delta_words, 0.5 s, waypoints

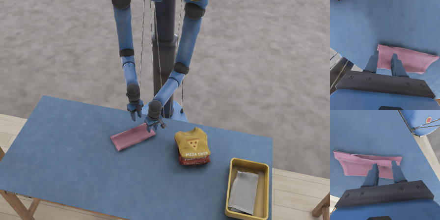R -159 1605 1282, 5 99 -15, 72 7 69, 38. L -59 1613 1197, -10 99 4, -85 -7 -53, 37. Base. Camera 1691, 1 77 64, 100 -1 0

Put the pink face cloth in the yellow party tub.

R right 27 down 20 away 13 tipaway 7 cw 12 tipleft 2 L left 4 down 29 away 1 tipaway 2 cw 2 tipright 3 B500500500
